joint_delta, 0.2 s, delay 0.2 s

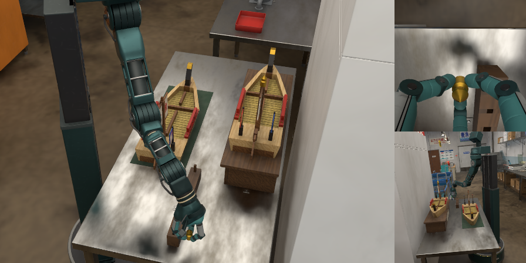R joints 81 31 63 18 -58 151, 192 -523 71, 0 0 -100, -55 84 0, 16, tips 0 -16 152, 14 8 153, -14 8 152. Torso joints 760. Base. Camera -35 -1452 1294, 19 74 -64, 97 -23 2

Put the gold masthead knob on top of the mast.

R500501552491448519485t500510496i487492493m513493493 B500500500
